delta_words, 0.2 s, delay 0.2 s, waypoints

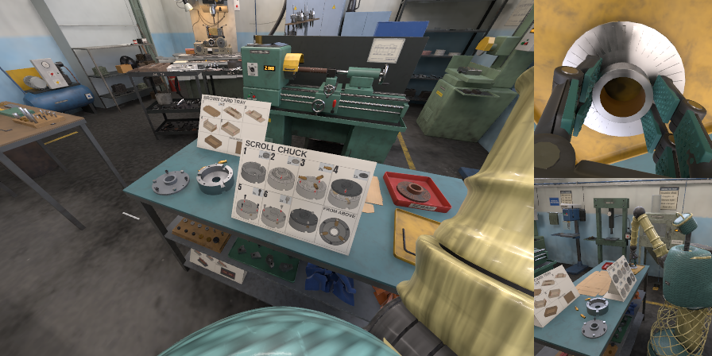R 629 519 284, 0 100 0, -35 0 94, 51. Base. Head -20 40. Camera 554, 0 64 76, 100 0 0

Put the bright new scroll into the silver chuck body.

R right 1 up 14 tipaway 0 close 10 B500500499
